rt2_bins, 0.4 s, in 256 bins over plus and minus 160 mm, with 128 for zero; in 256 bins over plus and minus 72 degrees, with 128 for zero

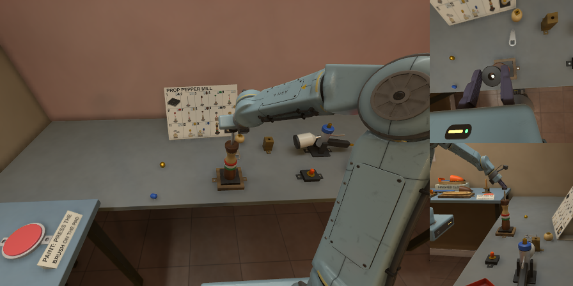R 605 69 311, 65 4 -76, 7 -100 1, 33. Camera 24 181 739, 75 -3 -66, -5 -100 0

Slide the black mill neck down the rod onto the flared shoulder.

0 128 128 99 128 128 128 255
